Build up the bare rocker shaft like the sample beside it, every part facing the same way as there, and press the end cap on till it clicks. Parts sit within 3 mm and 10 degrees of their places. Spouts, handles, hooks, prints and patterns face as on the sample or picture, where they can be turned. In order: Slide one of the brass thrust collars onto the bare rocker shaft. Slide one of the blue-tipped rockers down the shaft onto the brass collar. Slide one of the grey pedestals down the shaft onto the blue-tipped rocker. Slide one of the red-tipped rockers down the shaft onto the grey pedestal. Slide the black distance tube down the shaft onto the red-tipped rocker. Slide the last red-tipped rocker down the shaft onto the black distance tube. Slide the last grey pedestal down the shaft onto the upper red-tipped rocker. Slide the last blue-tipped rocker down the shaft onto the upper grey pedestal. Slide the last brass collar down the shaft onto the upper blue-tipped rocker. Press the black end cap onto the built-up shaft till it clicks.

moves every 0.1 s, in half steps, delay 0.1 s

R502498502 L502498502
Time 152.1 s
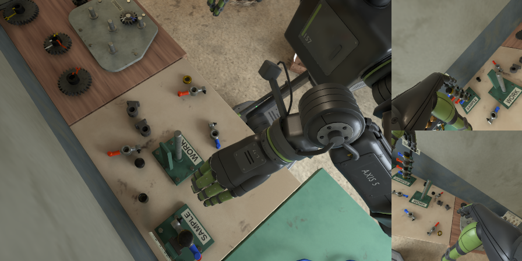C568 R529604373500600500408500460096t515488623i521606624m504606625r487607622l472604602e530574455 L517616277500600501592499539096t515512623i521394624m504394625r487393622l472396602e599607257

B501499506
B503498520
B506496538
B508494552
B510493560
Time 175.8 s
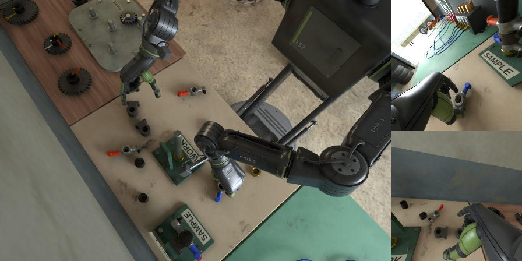C568 R465665342512591459404500472061t515495624i515599625m506544574r490541566l479539560e495610445 L529694282500600500435500576023t515480624i515426625m506457569r490459560l478460554e581624278

L507460497497518506500m500499503l500499503e510454490
L506480499495530507500r500501503l500500502e517462487
L506494501495536507500r500499503l501501502e519476485
L504498499496536509500
L504496499496536509500
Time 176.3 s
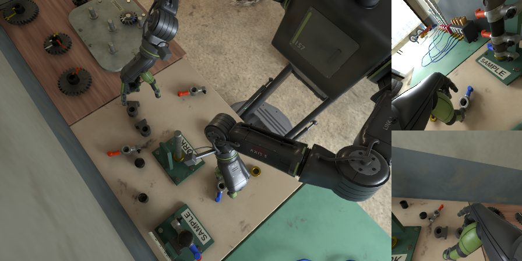C568 R465665342512591459404500472061t515495624i515599625m506544574r490541566l479539560e495611445 L530687282496600497447500585026t515482624i515424625m507456574r490461564l478460559e585615275

L504498499496536509500
L504496501496536509500
L504498501498536510500
L504498499498536510500
L504498499498536510500
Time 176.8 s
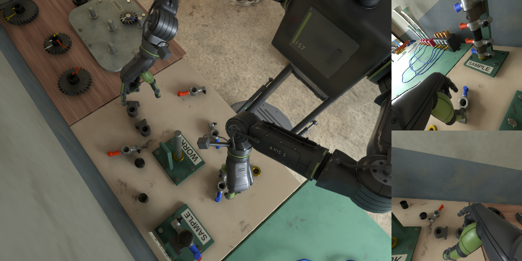C568 R465665342512591459404500472061t515495624i515599625m506544574r490541566l479539560e495611445 L529687282485599498482500598026t515482624i515424625m507456574r490460566l479461560e593612269

L506496499500536510500
L504496499500538512500
L504498499502538513500
L505498497502536511500
L505498497502536509500
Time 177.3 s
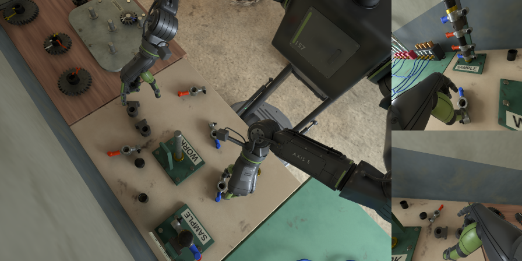C568 R465665342512591459404500472061t515495624i515599625m506544574r490541566l479539560e495611445 L529686282475597504517500598026t515482624i515424625m507456574r490460566l479461560e604612263

L504498499504536511500
L502498498504536511500
L503498496504536509500e550500485
L503496496506536509500
L502496498506536509500
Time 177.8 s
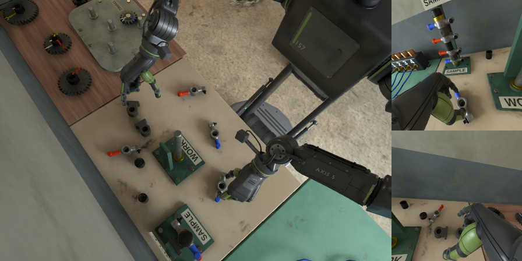C568 R465665342512591459404500472061t515495624i515599625m506544574r490541566l479539560e495611445 L530686282470594517549500587026t515482624i515424625m507456574r490460566l479461560e618613257

L502498498506536509500
L503498496506536509500
L503498496509536508500e525490498
L500496498509536506500
L500496500509536506500e508482501
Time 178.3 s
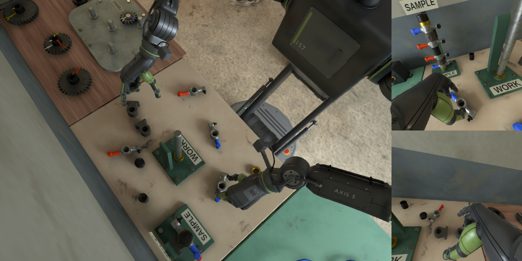C568 R465665342512591459404500472061t515495624i515599625m506544574r490541566l479539560e495611445 L530686281472590532575500566026t515482624i515424625m507456574r490460566l479461560e628613255

L500496500507534505500e500484502
L500498500505526505500
L500496498503518505500e487472506
L502496498502510502500
L500496500
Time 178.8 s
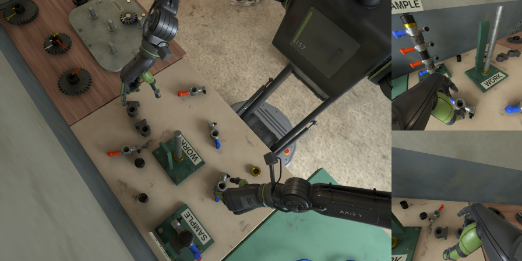C568 R465665342512591459404500472061t515495624i515599625m506544574r490541566l479539560e495610445 L530686281478587545590500544026t515482624i515424625m507456574r490460566l479461560e628607256

L502498502
hold
hold
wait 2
L503500505
hold
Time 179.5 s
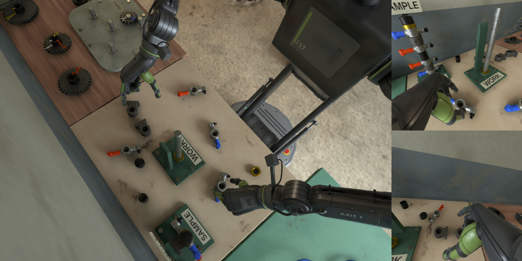C568 R465665342512591459404500472061t515495624i515599625m506544574r490541566l479539560e495611445 L530685281479587545591500542026t515482624i515424625m507456574r490460566l479461560e627605256

hold
hold
L500510502502506500500e490506500
L497522504500510500500e486514499
L498528502500510500500e488526498
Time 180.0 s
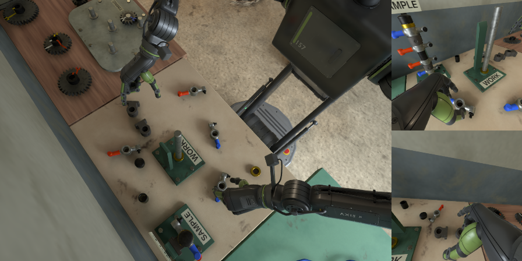C568 R465665342512591459404500472061t515495624i515599625m506544574r490541566l479539560e495610445 L530686282479586546591500541026t515482624i515424625m507456574r490460566l479461560e627606256

L500528502500506500500e497536495
L502526502e501532496
L504522503t500496500i500505500e498528498
L502514500e500522498
L502504500i500505500e502516498
